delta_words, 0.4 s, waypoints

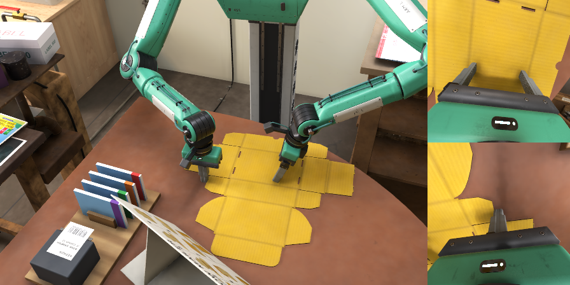R -96 999 951, -1 100 0, -96 -1 28, 0. L 139 994 980, -32 94 9, 28 0 96, 100. Base. Camera 1011, -5 67 74, 100 7 0

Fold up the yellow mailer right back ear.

R right 5 up 9 near 1 tipright 2 open 1 L left 1 down 15 away 1 tipaway 0 open 1
